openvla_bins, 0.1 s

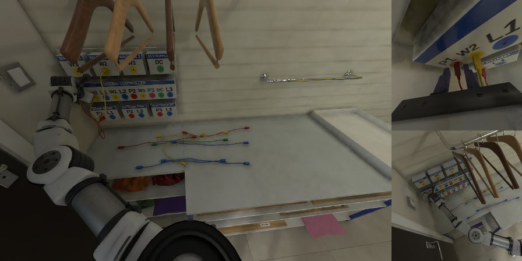R -588 -168 692, -43 1 90, 86 31 41, 32. Base. Camera 607, 0 -75 -67

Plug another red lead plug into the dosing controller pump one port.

128 128 128 128 128 128 74 128 128 128
